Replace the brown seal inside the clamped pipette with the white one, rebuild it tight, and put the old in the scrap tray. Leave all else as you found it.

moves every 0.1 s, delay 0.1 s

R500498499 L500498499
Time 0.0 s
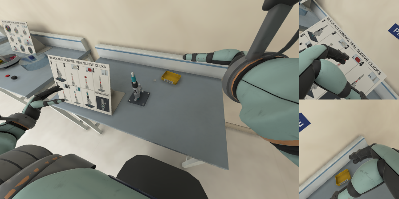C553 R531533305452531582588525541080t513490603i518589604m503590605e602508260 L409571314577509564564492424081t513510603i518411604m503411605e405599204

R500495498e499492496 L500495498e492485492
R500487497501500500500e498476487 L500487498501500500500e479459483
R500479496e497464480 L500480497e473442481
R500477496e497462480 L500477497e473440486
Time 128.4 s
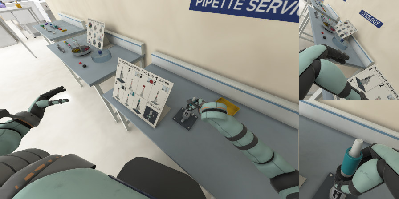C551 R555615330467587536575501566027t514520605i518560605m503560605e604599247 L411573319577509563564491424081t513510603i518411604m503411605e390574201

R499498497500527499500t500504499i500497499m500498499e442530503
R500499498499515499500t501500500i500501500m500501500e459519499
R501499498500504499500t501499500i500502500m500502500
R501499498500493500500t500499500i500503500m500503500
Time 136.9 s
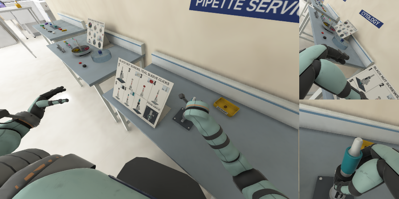C551 R555615330481587545592500540032t514518605i518562606m503562606e583611249 L411573319577509563564491424081t513510603i518411604m503411605e390574201

R503500501500460500500t499493500i500506500m500506500
R503499501499448500500
R503499501499442501500i500503500
R502498502499440501500m501501500
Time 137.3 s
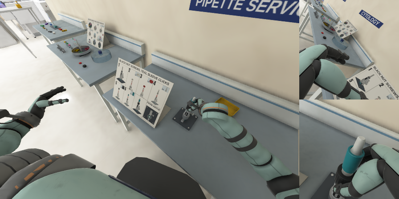C551 R555616330464588531564500577040t513514605i518566606m503567606e606599244 L411573320577509563564491424081t513510603i518411604m503411605e390574201

R502497503500441501500e518466513
R502496505500442502500
R501495505500442502500
R498495504501441502500
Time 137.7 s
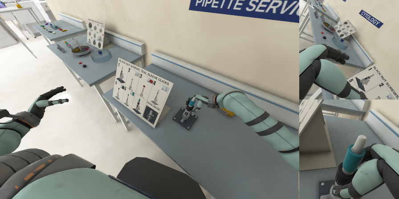C551 R555616330455588485470502595045t513511605i518568606m504569606e614585249 L411573320577509563564492424081t513510603i518411604m503411605e389574201

R497496502501446502500
R497497501500454501500t500501500m500499500
R497497500500464500500t500505500i500495500m500495500
R498497499501474499500
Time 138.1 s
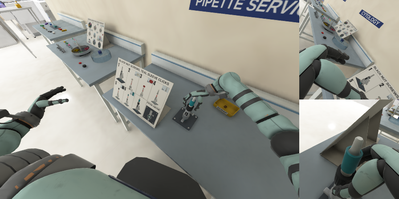C551 R555615330477587457411499545045t513511605i518568606m504568606e599577269 L411573319577509563564491424081t513510603i518411604m503411605e390574201

R499498498501483499500t500505500i500495500m500495500
R500499498500490499500t500505500i500494500m500494500
R501499499t500504500i500494500m500494500
R501498499500499499500t500504500i500494500m500494500
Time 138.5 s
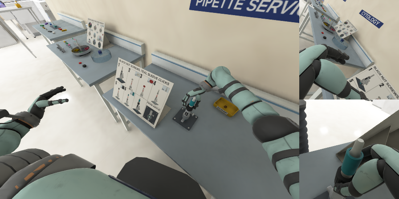C551 R555615330491588453402499518034t513516605i518562606m504563606e590572278 L411573319577509563564491424081t513510603i518411604m503411605e390574201

Rt500500499i500498500m500499500
R501499499500500500500t500507499i499495499m500497499
Rt501513497i499492498m500495498
Rt501517496i499489497m500494498
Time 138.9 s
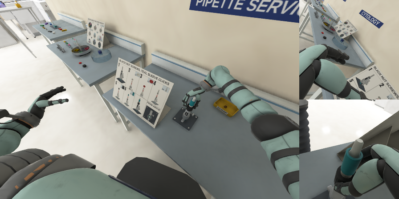C551 R555615330492588452401500517030t513517604i518559606m504561606e589572278 L411573319577509563564491424081t513510603i518411604m503411605e390574201

R501498499500501500500m500494498
R501498499500504500500t501517496i499488497m500492498
R501498499500509500500
R502498499500514500500
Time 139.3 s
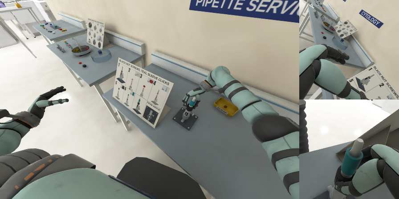C551 R555615330491587452402500519028t513519604i518559606m504560606e590572277 L411573319577509563564491424081t513510603i518411604m503411605e390574201

R503499499500523500500m500493498
R503499498500533500500
R504499497500543500500
R505499497500553500500e541519448
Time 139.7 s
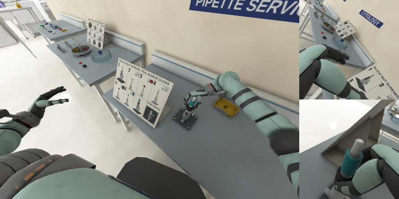C551 R555615330473587460418501558028t513518605i518558606m503559606e601578268 L411573320577509563564491424081t513510603i518411604m503411605e390574201

R505500496501557500500e535514449
R503500494501557500500e526508458
R502500494500556501500e512512470
R501500494500555501500e496523482
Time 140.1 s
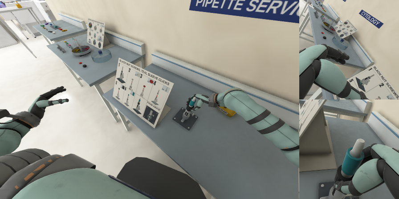C551 R555615330453588494489501599027t514519604i518559606m503560606e616584248 L411573320577509563564491424081t513510603i518411604m503411605e390574201

R500500494501556500500
R499500495501559500500t499515496
R499499496501556500500
R498498496501547500500
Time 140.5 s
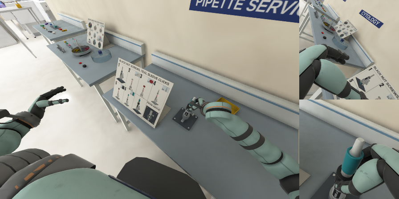C551 R555615330464587532567501574028t514519605i518559606m504560606e608596246 L411573320577509563564491424081t513510603i518411604m503411605e390574201

R499498497501535500500t499509498i500493498m500496499e438535507
R500498497500523499500t501501500i500499500m500499500e447528500
R500499496500511499500t501500500i500501500m500501500
R500499497500499499500t501499500i500502500m500502500
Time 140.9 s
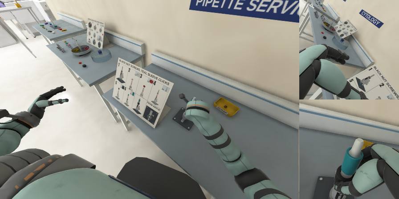C551 R555615330481587545593500538030t513518605i518560606m503561606e584610249 L411573319577509563564491424081t513510603i518411604m503411605e390574200

R502499498500487500500t500498500i500502500m500502500
R503499499500474500500t500497500i500502500m500503500
R503499501500462500500t500492500i499508500m500507500
R502499502499450500500t499494500m500506500
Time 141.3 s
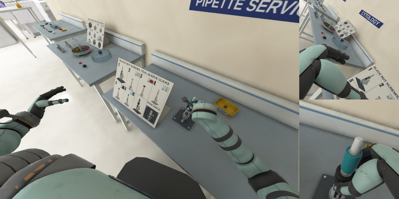C551 R555615330471587539579500561035t514516605i518563606m503564606e593607248 L411573319577509563564491424081t513510603i518411604m503411605e390574201

R502499501499443500500i500505499m500503499
R503498501499440501500e538459495
R503497503500441501500
R502496505501442502500
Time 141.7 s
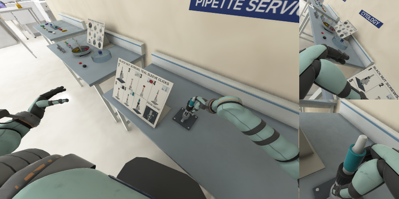C551 R554616330453588502507502600045t513511605i518568605m503568605e614590244 L411573320577509563564492424081t513510603i518411604m503411605e389575201

R501496505500442502500
R498496504500441502500i500499500e469489547
R497496503501444502500
R496497501501452501500
